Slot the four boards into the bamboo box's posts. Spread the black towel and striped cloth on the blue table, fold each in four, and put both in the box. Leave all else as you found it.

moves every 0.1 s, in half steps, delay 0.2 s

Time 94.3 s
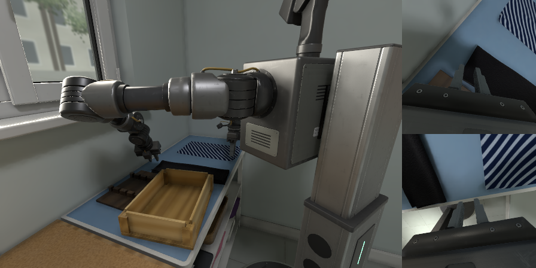C517 R539599479497600498537503593024e582498513 L436601464514580558599490490024e423513370

R517502531503502495500 L501504498502526497500
hold
R500500500
hold
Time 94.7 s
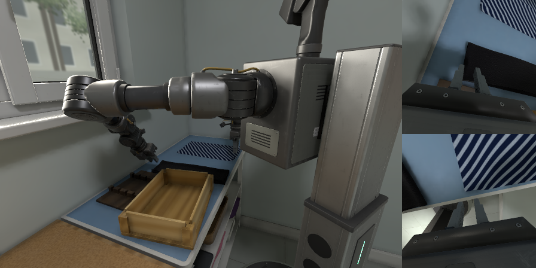C517 R544600486500600500538500592024e586497515 L437601464527579555594489469024e423513372

hold
R502500501 L505512518493500503516
L509526533485500504500
L515540549479500505500
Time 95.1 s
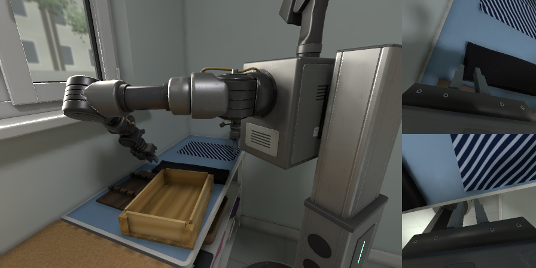C517 R544600486500600500538500592024e586497515 L437603466527580553595489469030e423513374

L515546549479500505500
L511544537486500503500
L505538518
L499524504
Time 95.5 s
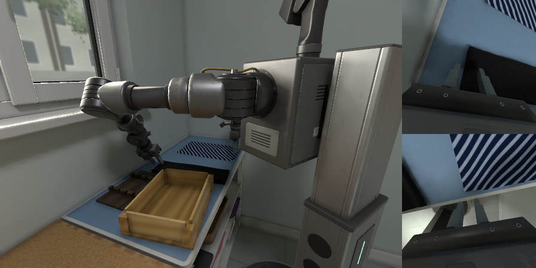C517 R544600487500600500538500592024e586497515 L439610474525586544595487470040e426515390

hold
hold
L500502500499500502500
hold
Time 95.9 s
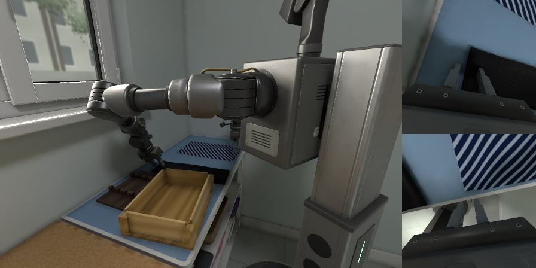C517 R544600486500600500538500592024e586497515 L439613474525586544595487471040e426517392

hold
L500502500500500500460
hold
hold
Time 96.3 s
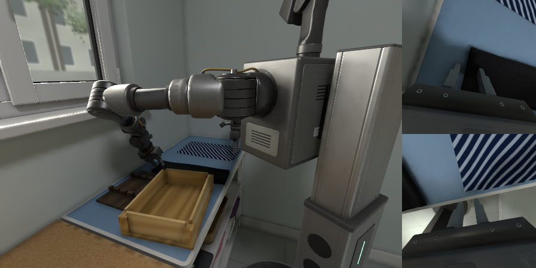C517 R544600486500600500538500592024e586497515 L439613474525587543595488471035e426517392

hold
hold
hold
hold
hold
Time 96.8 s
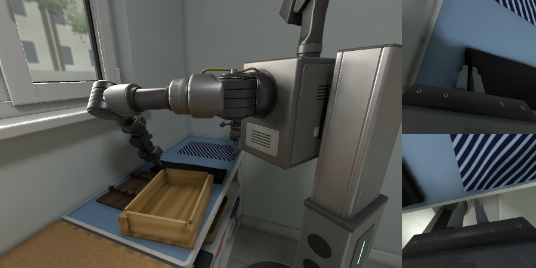C517 R544600486500600500538500592024e586497515 L439613475525587543595487471009e426517392

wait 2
L501496498
L507482497
L520464492499500502500
L539450486498502503500
L555446480497502505500
L566452475493504507500e499458494
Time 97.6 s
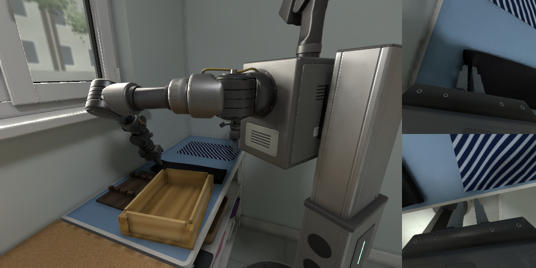C517 R544600487500600500538500592024e586497515 L442608474524587543595488471008e426513390

L562462477493504507500e500460500
L550472481494504505500
L532484488
L516492494
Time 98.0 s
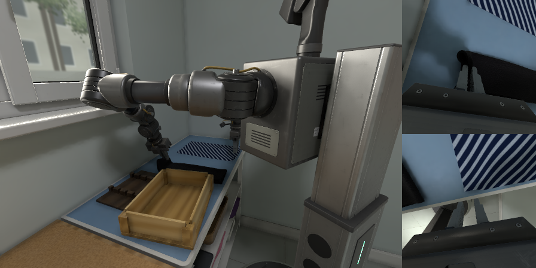C517 R544600487500600500538500592024e586497515 L454599469521590539595492469008e426506389

hold
hold
hold
L519490494499500502500
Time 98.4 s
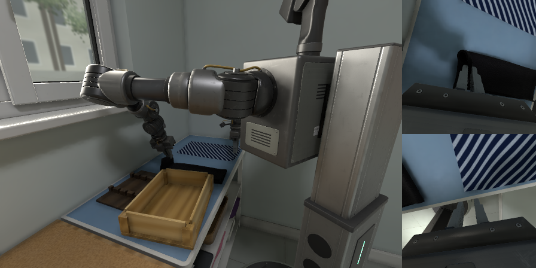C517 R544600486500600500538500592024e586497515 L456598468521590539595491469008e426505389

L542482485497500505500
L569468474493498507500
L585462469492498509500
L595462464490498510500e520456548
L600472464488498511500e531454572
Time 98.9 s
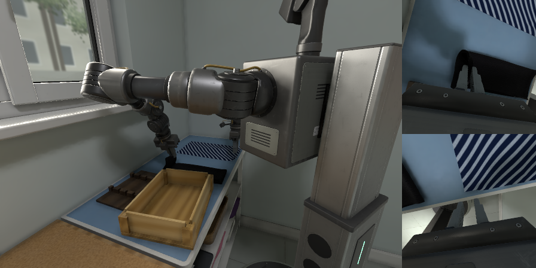C517 R544600486500600500538500592024e586497515 L467593464517592536595494470008e427501392

L599490462485498511500e541458592
L598506463482498512500e557468615
L595522464482498512500e572482625
L593532464479498512500e585494634
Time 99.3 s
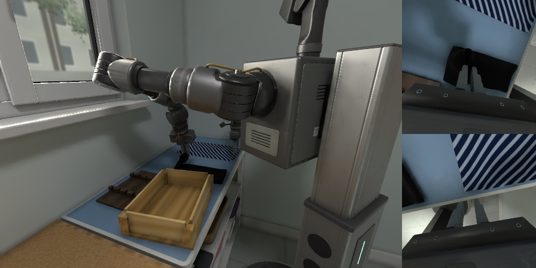C517 R544600486500600500538500592024e586497515 L486590457510596528596499472008e434494408

L588540464479498512500e599504631
L584538466481500514500
L580538468485500511500
L575536469489500509500
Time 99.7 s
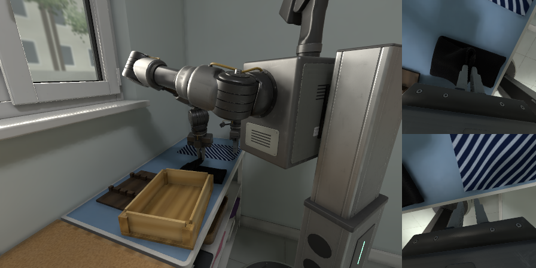C517 R544600487500600500538500592024e586497515 L501596451502599517596502473008e452494433

L569534470491498506500
L564534471494498505500
L555528477495500507500
L545524480497500505500
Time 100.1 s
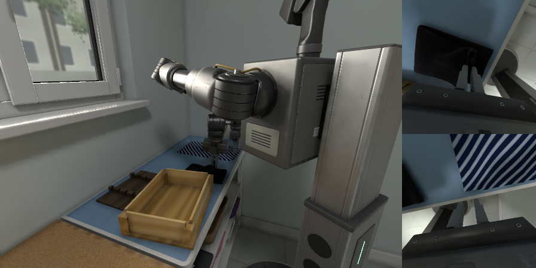C517 R544600486500600500538500592024e586497515 L516604445496599509596506473008e470499448

L528514488498500503500
hold
hold
hold
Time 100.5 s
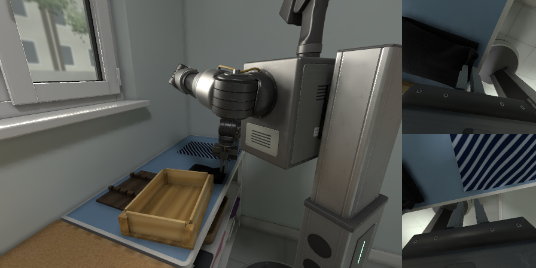C517 R544600487500600500538500592024e586497515 L522607442493599508596508473008e480503454

hold
hold
hold
L498500499
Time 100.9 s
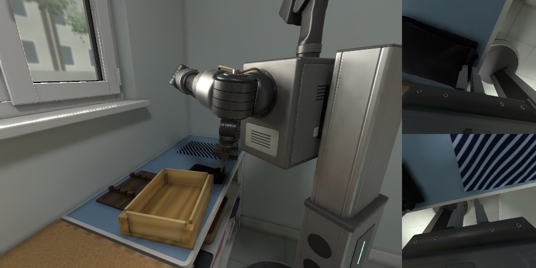C517 R544600486500600500538500592024e586497515 L522607442493600508596508473008e480503454

hold
hold
hold
L500500500500500500520
hold
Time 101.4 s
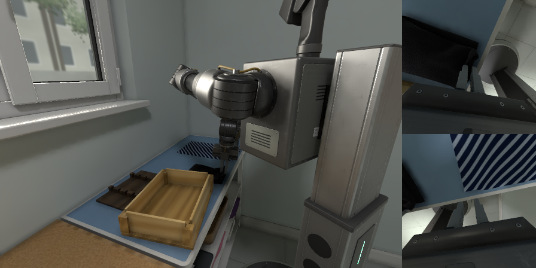C517 R544600486500600500538500592024e586497515 L522607442493599508596508473008e480503454

hold
hold
hold
hold
